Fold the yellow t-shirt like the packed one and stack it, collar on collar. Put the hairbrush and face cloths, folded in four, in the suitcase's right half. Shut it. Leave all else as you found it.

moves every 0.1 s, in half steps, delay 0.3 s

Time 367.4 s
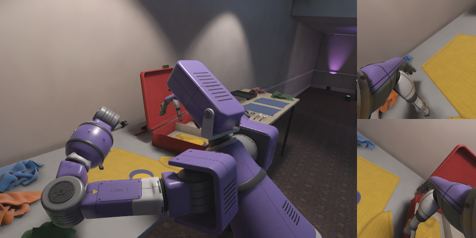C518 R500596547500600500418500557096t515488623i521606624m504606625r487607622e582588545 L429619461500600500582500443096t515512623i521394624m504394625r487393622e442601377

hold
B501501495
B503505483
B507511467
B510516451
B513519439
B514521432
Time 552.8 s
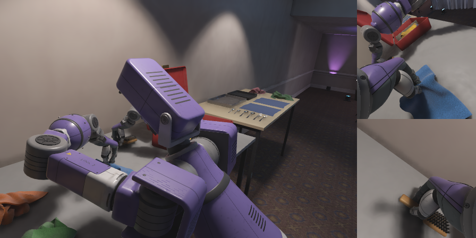C518 R432645563500600500418500557015t516529624i522559626m504559625r488559621e525597533 L439633487499600498448498414004t514466624i521448626m507446625r487452622e422582395

R511486490500490500500 L492442488504498498500i497529484m504516492
R512486488500490500500 L491444487503498496500t509452472i497530484e501474484
R513486485500490500500 L491448487503498496500m502517491
R514486488500492500500 L491452487
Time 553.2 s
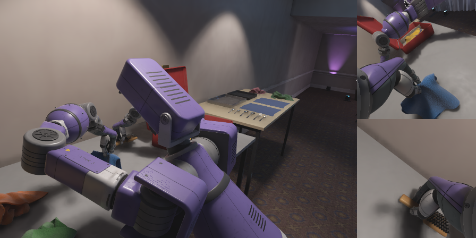C518 R434642562500600500415500552015t516529624i522559626m504559625r488559621e528596533 L439621486500600501450500413004t513466625i521447626m503447626r487452622e423577393

R511490490500494500500 L493464490502498499500
R507494492 L494474492t509451472
L496488495m503517491
hold
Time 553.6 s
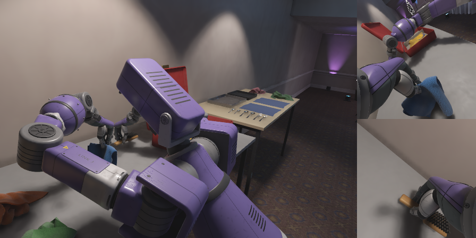C518 R437639559500600500411500547015t516529624i522559626m504559625r488559621e531595533 L437611483501600503451503413004t513466625i521448626m503447626r487452622e423572390

hold
hold
Rt504545477
hold
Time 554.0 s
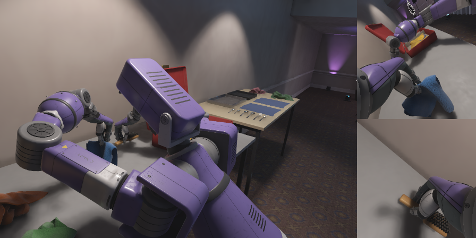C518 R437638558500600500411500546015t516529624i522559626m504559625r488559621e533595533 L436608483502600503452503413004t513466625i521447626m503447626r487452622e423571389

Lt509451471
hold
hold
hold
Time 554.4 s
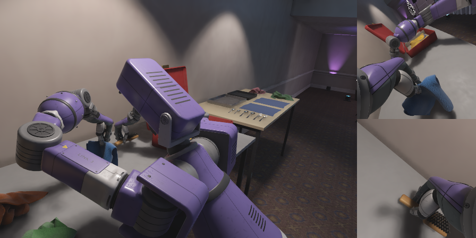C518 R437638558500600500411500546015t516529624i522559626m504559625r488559621e533595533 L436608483502600503451503413004t513466625i521447626m503447627r487452622e423571389

hold
hold
R500498500
hold
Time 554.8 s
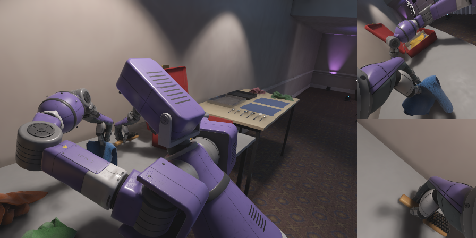C518 R437638558500600500411500546015t516529624i522559626m504559625r488559621e532595533 L436608483502600503451503413004t513466625i521447626m503447627r487452622e423571389

hold
hold
hold
hold
